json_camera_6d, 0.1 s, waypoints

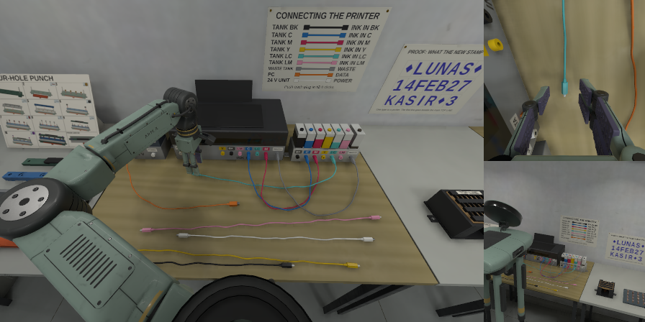R -166 13 706, 0 71 71, -23 69 -69, 48. Base. Head 0 45. Camera 569, 0 -71 -71
{"arm": {"position": [-0.166, 0.013, 0.706], "rotation": [0.974, 0.160, -0.163, -0.228, 0.690, -0.687], "gripper": 0.048}, "base": [0.000, 0.000, 0.000], "head": [0.000, 0.787]}

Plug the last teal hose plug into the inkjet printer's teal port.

{"arm": {"position": [-0.164, 0.034, 0.726], "rotation": [0.973, 0.166, -0.162, -0.232, 0.688, -0.687], "gripper": 0.017}, "base": [0.000, 0.000, 0.000], "head": [0.008, 0.786]}
